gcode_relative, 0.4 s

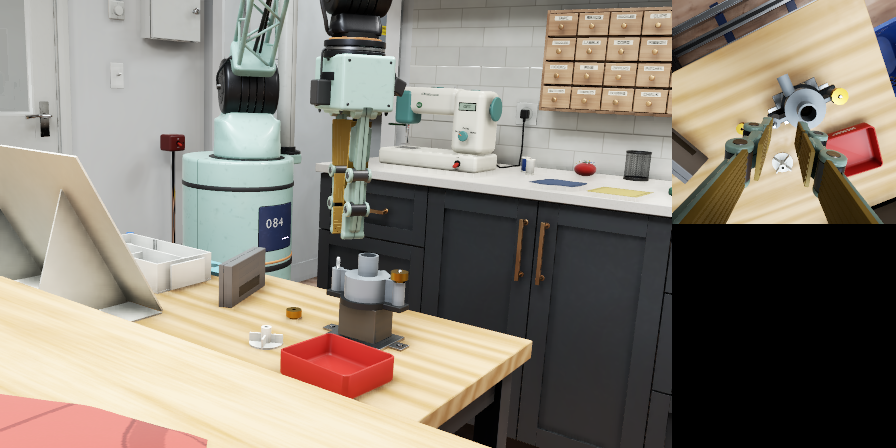R 708 -494 997, 1 -2 -100, 84 -54 2, 32. Camera 1314 -1351 1196, -58 79 -19, 80 60 4

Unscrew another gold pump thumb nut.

G91 G1 X62.3 Y0.2 Z4.0 A0.6 B0.2 C-26.2 S32.0
